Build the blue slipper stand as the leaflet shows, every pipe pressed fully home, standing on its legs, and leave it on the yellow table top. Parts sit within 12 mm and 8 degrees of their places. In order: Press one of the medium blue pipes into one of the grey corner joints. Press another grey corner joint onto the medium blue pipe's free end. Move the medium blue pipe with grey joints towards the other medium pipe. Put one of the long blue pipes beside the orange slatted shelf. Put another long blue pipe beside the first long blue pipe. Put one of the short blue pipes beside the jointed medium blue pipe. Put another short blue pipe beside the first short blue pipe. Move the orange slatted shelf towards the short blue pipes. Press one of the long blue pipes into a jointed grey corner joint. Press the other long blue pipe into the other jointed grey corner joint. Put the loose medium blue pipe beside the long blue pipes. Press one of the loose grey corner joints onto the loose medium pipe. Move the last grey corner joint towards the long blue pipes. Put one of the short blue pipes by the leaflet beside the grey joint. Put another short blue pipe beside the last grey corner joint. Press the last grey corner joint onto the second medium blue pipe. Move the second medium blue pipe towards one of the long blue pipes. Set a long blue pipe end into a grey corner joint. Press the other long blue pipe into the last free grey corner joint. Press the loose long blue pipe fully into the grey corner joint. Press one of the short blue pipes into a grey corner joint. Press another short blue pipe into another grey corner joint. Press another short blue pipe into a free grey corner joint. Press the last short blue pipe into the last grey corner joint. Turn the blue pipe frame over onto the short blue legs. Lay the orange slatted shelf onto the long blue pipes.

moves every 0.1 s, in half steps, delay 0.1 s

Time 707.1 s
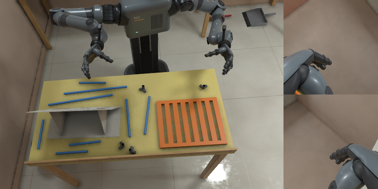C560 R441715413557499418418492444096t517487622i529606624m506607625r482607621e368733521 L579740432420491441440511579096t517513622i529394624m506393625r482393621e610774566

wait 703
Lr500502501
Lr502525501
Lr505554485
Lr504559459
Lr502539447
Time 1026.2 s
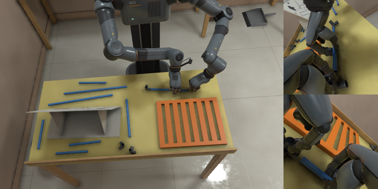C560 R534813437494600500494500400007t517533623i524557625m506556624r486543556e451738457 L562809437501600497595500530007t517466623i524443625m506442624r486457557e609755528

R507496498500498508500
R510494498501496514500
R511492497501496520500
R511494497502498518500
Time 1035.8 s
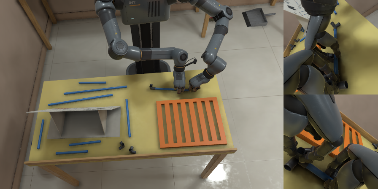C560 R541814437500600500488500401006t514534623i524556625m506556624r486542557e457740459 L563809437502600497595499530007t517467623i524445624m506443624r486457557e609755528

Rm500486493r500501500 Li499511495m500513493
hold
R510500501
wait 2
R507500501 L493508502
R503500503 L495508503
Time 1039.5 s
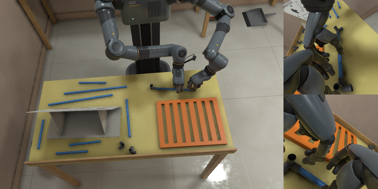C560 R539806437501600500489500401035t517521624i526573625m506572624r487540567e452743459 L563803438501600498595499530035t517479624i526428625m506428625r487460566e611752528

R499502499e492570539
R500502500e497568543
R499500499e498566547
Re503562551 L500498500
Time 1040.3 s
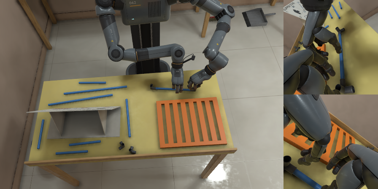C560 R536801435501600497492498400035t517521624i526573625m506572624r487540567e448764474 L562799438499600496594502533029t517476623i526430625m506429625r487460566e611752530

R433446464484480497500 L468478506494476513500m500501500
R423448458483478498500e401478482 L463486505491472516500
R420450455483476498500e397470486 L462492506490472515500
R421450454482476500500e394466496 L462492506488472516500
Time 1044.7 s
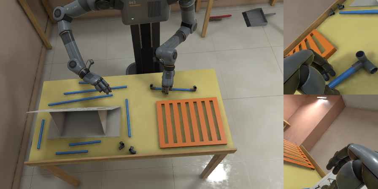C560 R436780421549576457558435450035t517521624i526573625m506572624r487540567e371741532 L519813441500600500511500599028t516476624i525432625m506432625r487460566e563785543

Lt500493500i499506500m500505500
Lt500493500i499506500m500505500
Lt501492499i499506500m500505500
Lt501491499i499507500m500505500
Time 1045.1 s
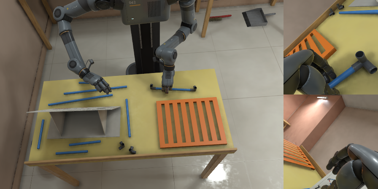C560 R436780421549576457558435450035t517521624i526573625m506572624r487540567e371741532 L519813442500600500511500599019t516474625i525440625m506438625r487460566e563785543

L501508499500500500500t501490499i499507500m500505500
Li499507499m500505500
Lt501497499i500502499m500505500
Lt501495499i500503499m500501500
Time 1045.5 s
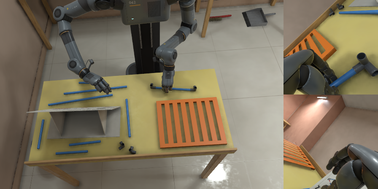C560 R436780421549576457558435450035t517521624i526573625m506572624r487540567e371741532 L519813442500600500511500599010t516471625i524445626m506444625r487460566e563785543

R501500499 Lt501487497i499507498m500503498
Lt502479494i499511496m500506496r500500497
Lt503474491i499513495m500509495
Li499513495r500500497
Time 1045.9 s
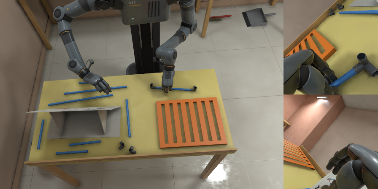C560 R436780421549576457558435450035t517521624i526573625m506572624r487540567e371741532 L519813442500600500511500599008t516470624i524445625m506445624r487460565e563785543

Lt503476492r500500497
Li499513495r500500497
Lr500500497
hold
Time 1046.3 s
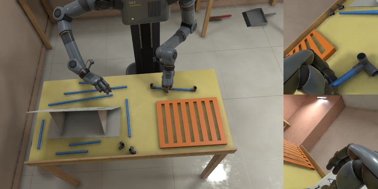C560 R436780421549576457558435450035t517521624i526573625m506572624r487540567e371741532 L519813441500600500511500599007t516469624i524445626m506445624r487460561e563785543

L503506500r500499497
L503500500
L503490500
L500470500i499514495r500499498
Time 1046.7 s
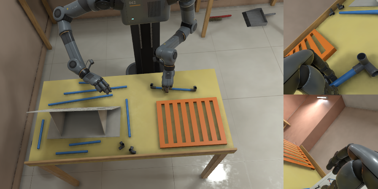C560 R436780420549576458558435450035t517521624i526573625m506572624r487540567e371741532 L519812441500600500511500599007t516469624i524445626m506445624r487459558e563785543

L497454500499502501500
L492452500496508502500
L484458499493514502500
L476470500490520505500
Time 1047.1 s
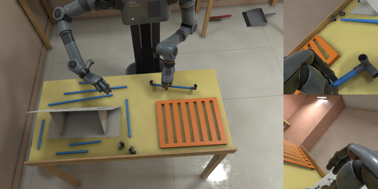C560 R436780421549576458558435450035t517521624i526573625m506572624r487540567e371741532 L517803441499600497516503599007t515469624i524446626m506445624r486458556e564785540

L469480502486526506500
L466488505485530508500
L466490502484532509500
L466492502484532509500
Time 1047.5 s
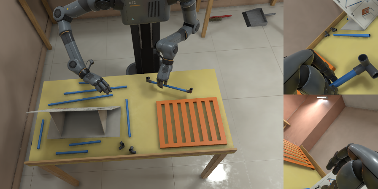C560 R436780421549576458558435450035t517521624i526573625m506572624r487540567e371741532 L510800441492599487537515592007t515469624i524446626m506445624r486458556e569784541

L466492502484532509500
L465490501484532509500
L465490501484532509500t505476492r500499500
L465492501485532508500
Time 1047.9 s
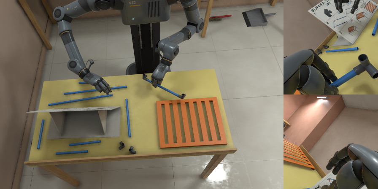C560 R436780421549576458558435450035t517521624i526573625m506572624r487540567e371741532 L502797441482596478556529578007t515469624i524446626m506445624r486458556e575782540

L466494499486532506500
L466498499492532503500
L464502498496532499500
L462506498501532493500
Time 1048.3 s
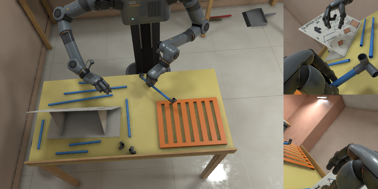C560 R436780421549576457558435450035t517521624i526573625m506572624r487540567e371741532 L494797441474594477572535560007t516469624i524446626m506445624r486457556e582779531

L462510498505532488500
L462510498506532484500
L463510496508532483500
L461510495508530483500
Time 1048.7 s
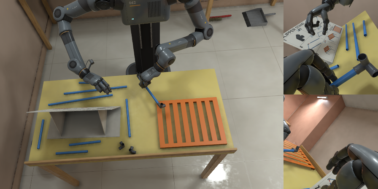C560 R436780421549576458558435450035t517521624i526573625m506572624r487540567e371741532 L486799441481597486588523542007t516469624i524446626m506445624r486457556e583775514

L460512497506532484500
L460512499506532484500
L462510498509530484500
L462512498509530484500
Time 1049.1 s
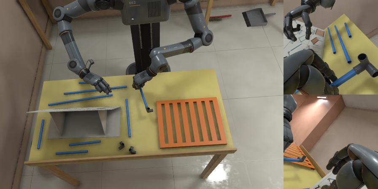C560 R436780421549576458558435450035t517521624i526573625m506572624r487540567e371741532 L478802441491599495597510521007t516469624i524446626m506445624r486457556e577770498

L464514498505528486500
L472522499504522490500
L480530501504516493500
L492534500
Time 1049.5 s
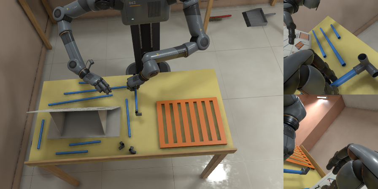C560 R436780420549576458558435450035t517521624i526573625m506572624r487540567e371741532 L472807441499600500600501504007t516469624i524446626m506445624r486457556e570767488

L497532500501502499500
L500524500500500500500
L500514500
hold
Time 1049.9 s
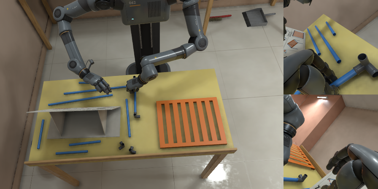C560 R436780420549576458558435450035t517521624i526573625m506572624r487540567e371741532 L471813441500600500600500503007t516469624i524446626m506445624r486457556e569768489

L500502500
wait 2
Lt502488497i499507497m500504498
Lt500501500i500501500m500501500
Li500499500m500499500
Lt500501500i500498500m500498500
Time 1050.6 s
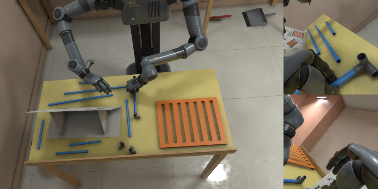C560 R436780421549576458558435450035t517521624i526573625m506572624r487540567e371741532 L471813441500600500600500503010t516471624i524445626m506444625r486457556e569768489

Lt500501500i500495501m500497500
Lt500502500i500497500m500497500
Lt501506499i501495498m500492500r500502504
Lt501509499i501485499m500488500r500503506
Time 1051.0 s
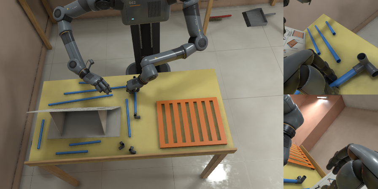C560 R436780421549576458558435450035t517521624i526573625m506572624r487540567e371741532 L471813441500600500600500503015t516473624i524442626m506441625r486457556e569768489

Lt501505499i501485499r500503507
Lt500501500i501491500r500501506
Li500499499r500500504
Lr500500503
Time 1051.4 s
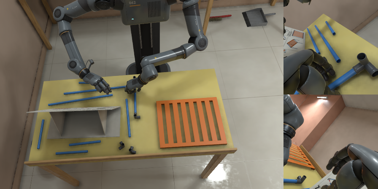C560 R436780421549576458558435450035t517521624i526573625m506572624r487540567e371741532 L471813441500600500600500503033t517478624i526428625m506430625r487460564e569768489

R496500502500502500500t500502500i500498500 L499496501i500501500
R486502504501506501500t501506499i500495499m500497499r500500499 L500490500r500500501
R469502507501512501500t500502500i500497500m500498500r500501500 L500478500
R451504513501520501500t500504500i500497500r500500499 L501462501
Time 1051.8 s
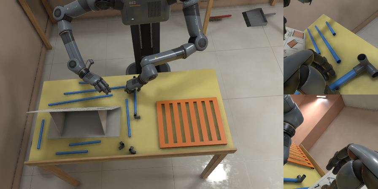C560 R434780421547577456556436448029t517524623i526569625m506571624r487540566e371741535 L471812441500600500600500503032t517478624i526429625m506430625r487460567e569767489

R436508515501528501500t500508498i500496499m500497499r500500498 L501452501500500503500e504496498
R423510517501534501500t500499500i500501500m500499500r500500501 L501450501499500510500
R423512517506534503500r500500501 L503456500500500518500
R429516517510532504500 L504464498500500524500
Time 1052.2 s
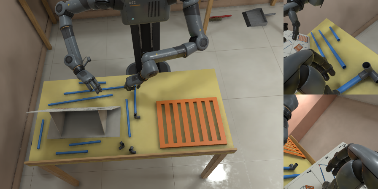C560 R419782424536578449544437436024t517528623i525568624m506569624r487540566e373741548 L471802441495600499600505503032t517478624i526429625m506430625r487460567e571767489

R441520512516528506500 L506472500500500530500
R451524507523522510500 L506478500499500534500
R458528505529520510500 L506480500499500534500
R460530502532518510500 L506482500499500528500
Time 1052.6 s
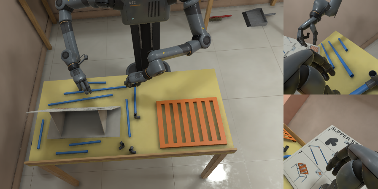C560 R406787426522586455534450420029t517524623i526570625m506570624r487540567e370731549 L471796441472596499596528503032t517478624i526429625m506430625r487460567e576770496

R462530504533516511500 L503486500500500521500
R462530504533516511500 L501492499501500514500
R462532504530518511500 L501496499500500508500
R462532504530518511500
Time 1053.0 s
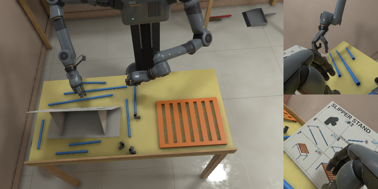C560 R397794428511596475525473407029t517524623i526570625m506570624r487540567e366712537 L472792441459591499591541503032t517478624i526429625m506430625r487460567e577771500

R465530503532516510500
R472528502527514508500
R479520500520510507500
R484512499514506505500
